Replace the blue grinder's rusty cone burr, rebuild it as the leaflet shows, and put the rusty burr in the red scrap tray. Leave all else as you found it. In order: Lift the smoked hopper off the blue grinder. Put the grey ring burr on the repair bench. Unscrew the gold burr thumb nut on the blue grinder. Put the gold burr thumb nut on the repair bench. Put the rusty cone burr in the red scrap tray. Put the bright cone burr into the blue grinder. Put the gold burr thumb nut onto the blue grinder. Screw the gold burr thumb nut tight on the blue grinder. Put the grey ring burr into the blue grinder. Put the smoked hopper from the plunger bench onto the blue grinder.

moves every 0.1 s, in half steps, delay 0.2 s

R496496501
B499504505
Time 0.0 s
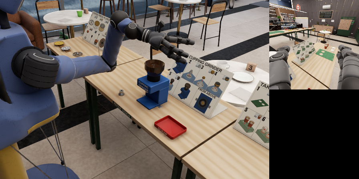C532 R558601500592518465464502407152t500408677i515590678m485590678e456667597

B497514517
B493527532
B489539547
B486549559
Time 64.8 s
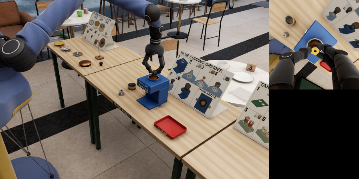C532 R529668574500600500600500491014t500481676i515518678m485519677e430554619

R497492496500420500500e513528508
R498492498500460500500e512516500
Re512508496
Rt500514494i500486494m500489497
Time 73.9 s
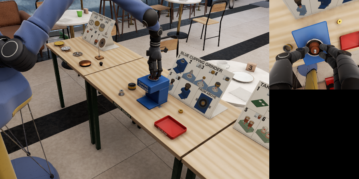C532 R530673574501600497531497405033t500471677i515527679m485527678e429535603

Rt500509500i500492500m500491500
Rt500505498i500495498m500496499
Rt500508496i500493497m500495498
Rt500514494i500489495m500491496
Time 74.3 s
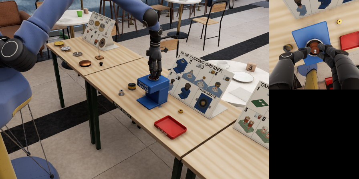C532 R530673575501600497531497405018t500479678i515520679m485519679e429535603

Ri500489496
Rt500511496m500493498
Rt500509497i500491497m500495498
hold
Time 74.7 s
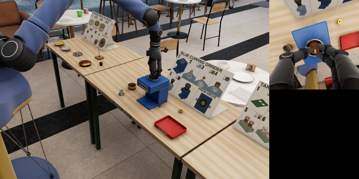C532 R530673575501600497531497405015t500481676i515520678m485518677e430535603

hold
hold
hold
hold
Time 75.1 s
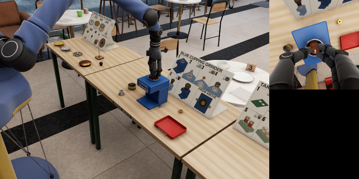C532 R530673575501600497531497405015t500481676i515520678m485518677e430535603

hold
R498486498
R498474498
R498456498
R497442496t500510496i500490497
R500432488e497474474
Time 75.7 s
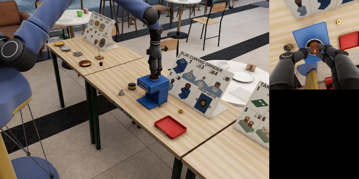C532 R530669574501600497531497405015t500481676i515520678m485518677e428533602

R506436473500502500500t500511495i500489496m500494498e506474467
R516466441500504500500t500513495i500488496m500493498e531492463
R527502414500506500500m500492498e555512462
R529526401500510500500i500487495e569522460
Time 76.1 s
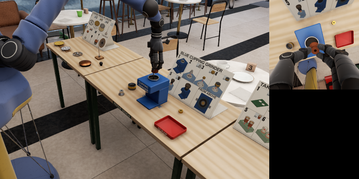C532 R532658568501600497529497405015t500481676i515519678m485518677e427527597

R529534403500514500500m500492497e571526458
R526540406498516500500e571530458
R524544408498518500500
R524546410500518498500
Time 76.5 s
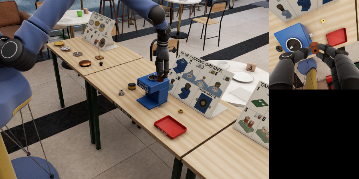C532 R539666548500600497521497402014t500481676i515519678m485517677e441531588

R525550412500518498500
R525554414500518498500
R523556418500518498500e567544447
R521564418500516498500e567548445
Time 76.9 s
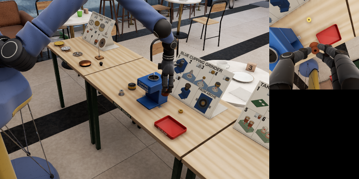C532 R545678529500600497507497400014t500481676i515519678m485517677e454538579

R520568425498514498500e567554447
R518570437498510498500
R512566452500506498500
R504550473500504498500
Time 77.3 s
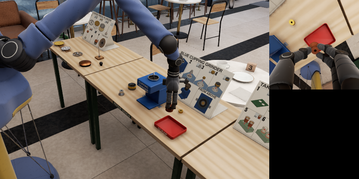C532 R550693514499600497497497400014t500481676i515519678m485517677e467547569

R500532488
R497512496
hold
hold
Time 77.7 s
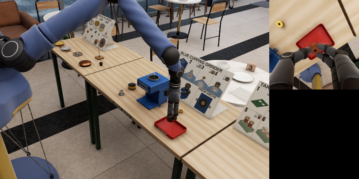C532 R551702510500600496495496400014t500481676i515519678m485517677e472553567

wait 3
R498496500
R498498500
hold
hold
